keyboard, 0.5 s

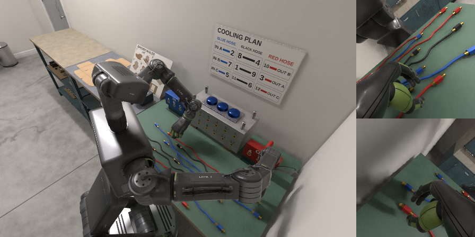R 389 879 381, 10 100 1, -59 6 -81, 30, tips 15 24 124, 24 69 125, 6 69 125, -10 40 66, -21 39 60. L 14 869 753, -1 100 9, 78 -5 63, 30, tips 15 -24 124, 24 -69 125, 7 -69 125, -10 -40 67, -22 -39 60. Base. Camera 922, 1 70 71, 100 -2 0

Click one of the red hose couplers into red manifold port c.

R> d1 f29 s1
